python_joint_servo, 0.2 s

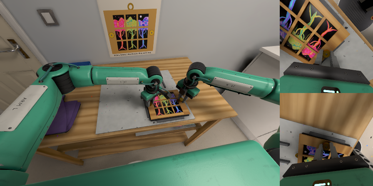R joints 72 69 -80 121 -99 87 117, 474 -335 50, 0 1 -100, -90 -43 -1, 23. L joints 87 1 -96 93 -94 84 -57, 476 -135 49, 0 0 -100, -50 86 0, 24. Torso joints 588. Base. Head -10 49. Camera 132 -16 556, 65 -11 -75, -17 -99 0
right.servo_j([1.249, 1.196, -1.390, 2.115, -1.731, 1.519, 2.040])
right.gripper.move(0.023)
left.servo_j([1.510, 0.013, -1.683, 1.623, -1.642, 1.461, -0.995])
left.gripper.move(0.024)
torso.move(0.588)
base.move(0.000, 0.000, 0.000)
head.move(-0.168, 0.850)

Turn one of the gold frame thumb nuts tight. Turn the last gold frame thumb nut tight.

right.servo_j([1.248, 1.196, -1.390, 2.113, -1.730, 1.518, 2.047])
right.gripper.move(0.040)
left.servo_j([1.510, 0.013, -1.683, 1.625, -1.641, 1.462, -1.002])
left.gripper.move(0.040)
head.move(-0.171, 0.851)
